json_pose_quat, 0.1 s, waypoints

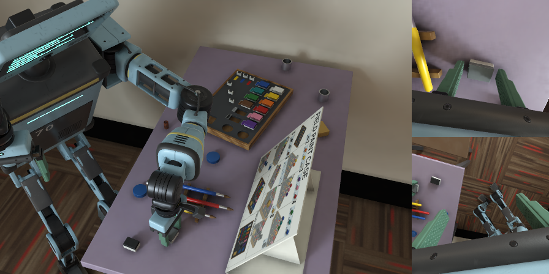R 404 -201 325, 0 0 -100, -52 -85 0, 110. L 575 64 21, 0 1 -100, 32 -95 -1, 53. Base. Camera 1124 -297 1060, -52 47 -71, 68 74 -1
{"right": {"position": [0.404, -0.201, 0.325], "rotation": [0.000, -0.963, 0.270, 0.000], "gripper": 0.110}, "left": {"position": [0.575, 0.064, 0.021], "rotation": [0.004, -0.987, -0.164, 0.001], "gripper": 0.053}, "base": [0.000, 0.000, 0.000]}

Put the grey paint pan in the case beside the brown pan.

{"left": {"position": [0.575, 0.064, 0.022], "gripper": 0.013}}
